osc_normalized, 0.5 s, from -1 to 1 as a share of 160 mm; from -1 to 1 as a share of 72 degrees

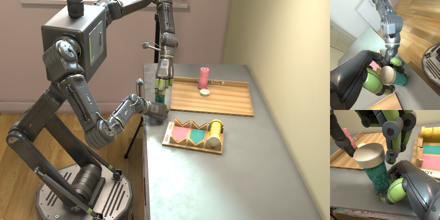R 363 87 14, -6 71 -70, 100 8 0, 29, tips 14 16 124, 14 75 125, 6 45 62, -10 43 56, -22 42 51. L 361 91 128, 0 0 -100, -7 100 0, 62, tips 15 -8 124, 24 -85 125, 6 -85 125, -10 -40 66, -21 -39 60. Base. Camera 646 -1457 1081, -14 82 -56, 98 20 5

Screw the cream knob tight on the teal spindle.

[0.001, -0.003, 0.000, 0.000, 0.000, 0.000, 0.70, 0.000, 0.000, 0.000, 0.000, 0.000, 0.000, 0.000, 0.000, 0.000, 0.000, 0.000, 0.000, 0.000, 0.000, 0.000, -0.001, -0.002, -0.007, 0.004, 0.007, 0.339, -0.30, 0.000, 0.000, 0.000, 0.000, 0.000, 0.000, 0.000, 0.000, 0.000, 0.000, 0.000, 0.000, 0.000, 0.000, 0.000, 0.000, 0.000, 0.000]
